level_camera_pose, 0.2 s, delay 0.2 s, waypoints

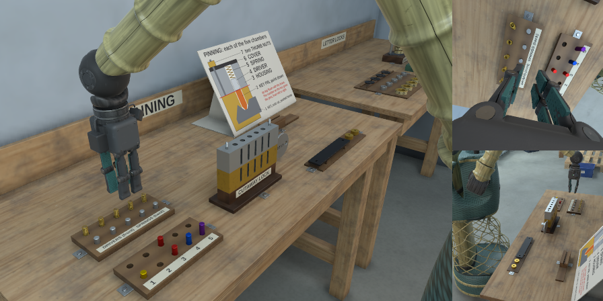R -211 428 679, 1 100 0, 77 -1 -64, 27. Camera 564, 0 46 89, 100 1 0
R447607420501600500577499436027

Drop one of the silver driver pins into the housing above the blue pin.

R432620409500600499577499436027
